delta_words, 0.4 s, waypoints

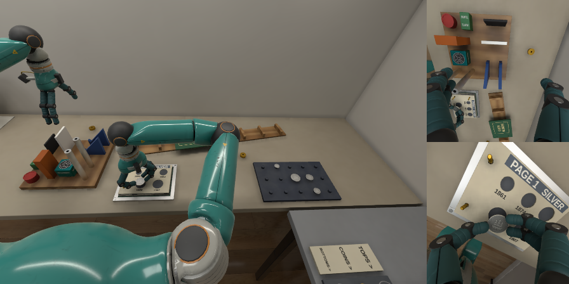R -233 606 415, 2 100 1, 75 -2 66, 26, tips 0 -22 130, 12 20 131, -12 21 131. L -530 432 609, 0 100 0, -6 0 100, 126, tips 0 83 140, 12 -82 142, -12 -82 142. Base. Camera 651, 4 68 73, 100 -6 0

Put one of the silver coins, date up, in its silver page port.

R left 5 down 5 tipleft 1 close 15t500505498i500496498m500496499 L down 1 close 1t500500500i500500500m500500500 B500501500
